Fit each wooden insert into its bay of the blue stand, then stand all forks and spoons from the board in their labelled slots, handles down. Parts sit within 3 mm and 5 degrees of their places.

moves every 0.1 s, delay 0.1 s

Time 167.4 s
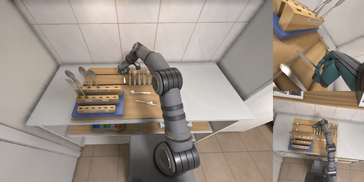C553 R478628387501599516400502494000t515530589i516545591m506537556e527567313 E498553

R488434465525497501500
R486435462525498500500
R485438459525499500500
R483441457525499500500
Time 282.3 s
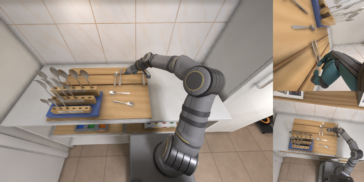C553 R492636393497587548400502490007t515525590i515554592m506537562e550564308 E498553

R547510523475505497500
R542509517476505496500
R535510512476504496500
R526511507478503496500
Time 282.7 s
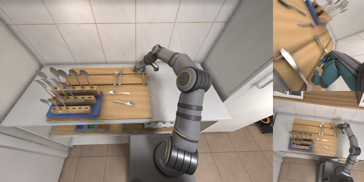C553 R506640399501597524400503495007t515525590i515554592m506537562e549573317 E498553

R517514504481503497500
R509516502487502498500
R504518501
R502514500
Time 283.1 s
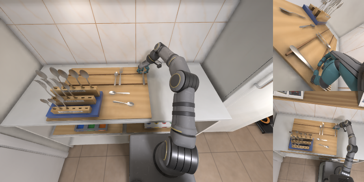C553 R512644400505600505400505497007t515525590i515554592m506537562e547584325 E498553

R501508500
hold
hold
hold
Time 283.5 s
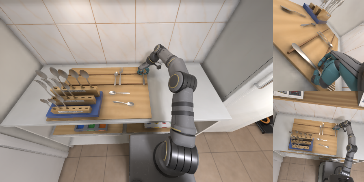C553 R512647400505600503400505497007t515525590i515554592m506537562e546587326 E498553

hold
hold
R500500499
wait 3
R500502498t500502500i501497500
R500505496t500504500i501495500
Ri501495500
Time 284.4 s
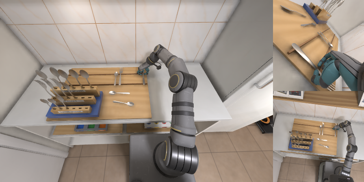C553 R512647400505600503400505497006t515526590i515552592m506537562e547586326 E498553

R500503498i500495500
Rt500502500i500495500
Rt500498500i500499499
Rt500501499i500498498m500500499
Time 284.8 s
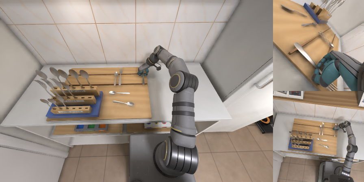C553 R512648399505600503400505497001t515528590i515547592m506537562e547586325 E498553

Rm500500497
Rt500504499i500497499
Rm500500497
Rm500500497
Ri501497499
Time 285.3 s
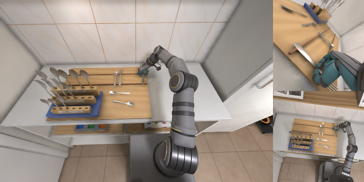C553 R512648399505600503400505497000t515529590i515547591m506537558e547586325 E498553

Rm500500497
R500497500
R500493500
R500485499502499501500
